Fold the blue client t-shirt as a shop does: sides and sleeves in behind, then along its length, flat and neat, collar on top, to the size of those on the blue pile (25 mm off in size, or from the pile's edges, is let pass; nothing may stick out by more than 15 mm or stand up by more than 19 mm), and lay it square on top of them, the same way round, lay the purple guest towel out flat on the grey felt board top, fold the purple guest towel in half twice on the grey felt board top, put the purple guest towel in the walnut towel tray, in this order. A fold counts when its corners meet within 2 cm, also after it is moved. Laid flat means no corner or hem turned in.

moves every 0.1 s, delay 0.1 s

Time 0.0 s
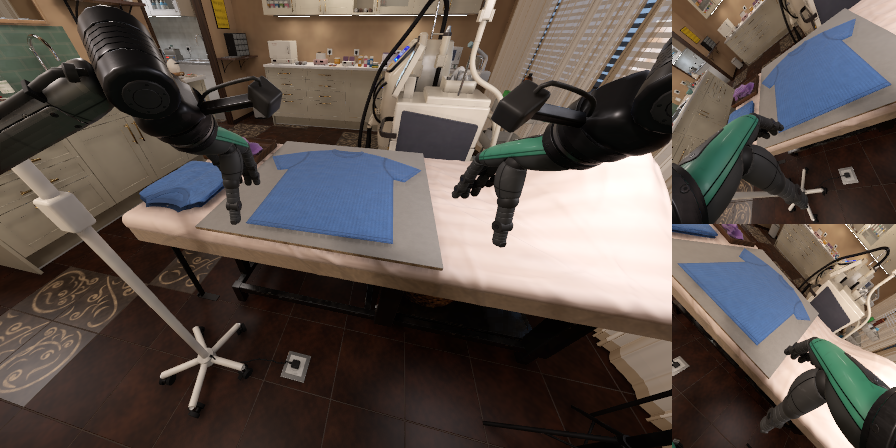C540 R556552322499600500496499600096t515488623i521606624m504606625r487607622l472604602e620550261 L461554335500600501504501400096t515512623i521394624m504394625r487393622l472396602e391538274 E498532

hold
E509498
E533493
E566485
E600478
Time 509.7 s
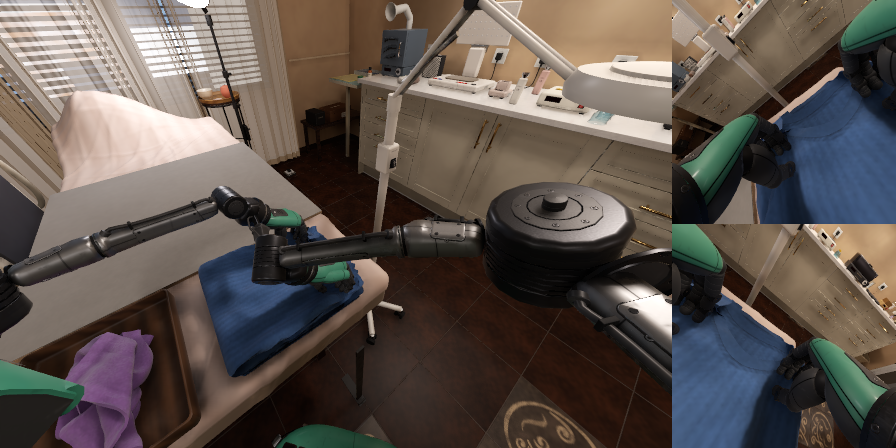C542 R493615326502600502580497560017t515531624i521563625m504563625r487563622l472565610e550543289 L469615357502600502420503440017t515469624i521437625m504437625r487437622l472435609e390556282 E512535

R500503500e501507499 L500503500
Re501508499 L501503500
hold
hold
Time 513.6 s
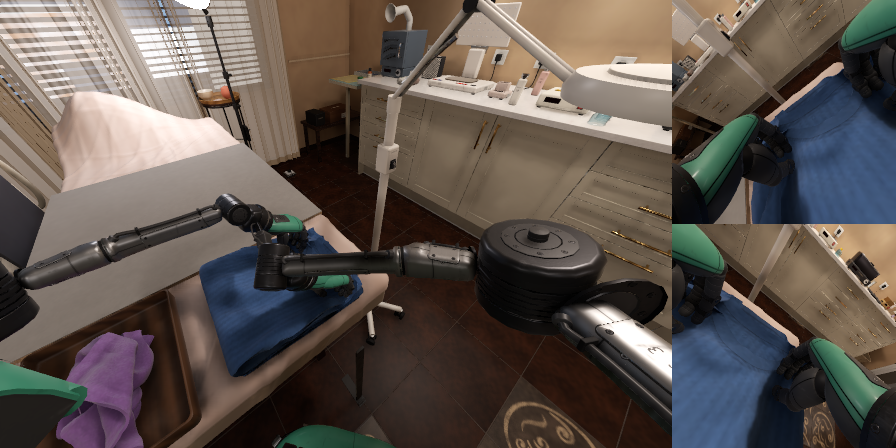C542 R493619326502600502580497560017t515531624i521563625m504563626r487563622l472565610e551553287 L469620357502600502420503440010t515466624i521441625m504441625r487446622l472444609e391558282 E512535

hold
Ri500501500
hold
Rm499500499
Rm499501499
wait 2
R501502501501500499500t500496500i500504501m500503501r500503500l500502500 L500500501500500499500r500499499l500499500
R501501501501500498500t500495500i500505501m500504501r500504500l500503500e499506499 L500500501501500498500t500502500i500498500m500498500r500496500l500496500
R502501501502500498500t500493500i500507500m500506500r500504500l500504500e499509498 L501500501501500498500t500507500i500493500m500493500r500489500l500489500
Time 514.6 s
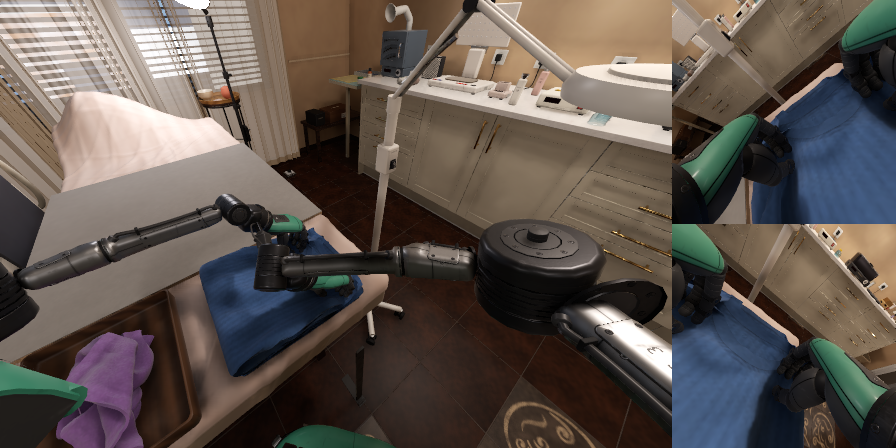C542 R493620326503600502580496560019t515530624i521564625m504564625r487564622l472566610e551553287 L469620357503600502420504440010t515466624i521441625m504441625r487445622l472443609e391558282 E512535

R502501501502500498500e500509498 L502500501502500498500t500504501i500496501m500496501r500492500l500493500
R502500502502500498500t501491500i500509500m500507500r500505500l500504500e499507498 L502499502502500498500t500510501i500491501m500492501r500489500l500492500
R502501502501500498500t501491500i500508500m501507500e499507498 L502500502501500498500t500507501m500495501
R503500502501500498500t501489500i500509500m501508500r500506500l500504500e499506498 L502499502501501498500t500513501i500488500m500490500r501488500l501491500
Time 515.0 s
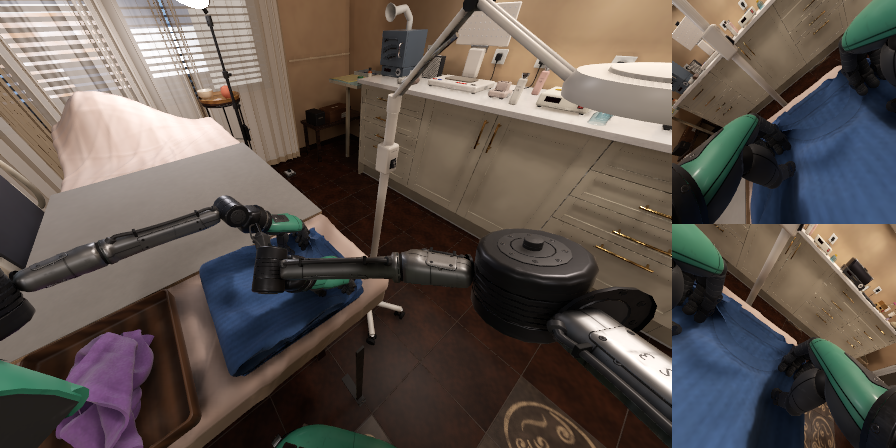C542 R494619326506600505580493560030t515526623i521570625m504570625r487569622l472571610e551556287 L470619357506600505420508440021t515470624i521435625m504434625r487434621l472433609e390558282 E512535

R503501502502500498500t500488501i500508500m501508501r500506500l500505500e500507498 L502500502502501498500t500508501i500495500m500496500r500494500l501497500
R503501502502500498500t500489501i500507500m500507501r500506500e500507498 L502500502502500498500t500513500i500491500m500491500r500491499l500494500
R503500502502500498500t500488501i500507500m500508501r500508500l500505500e499507498 L502500502501500498500t500510500i500494500m500495500r500495500l500497500
R503500502501500498500e499506498 L502500502501500498500t500513499i500490499m500491499r500491500l500493500
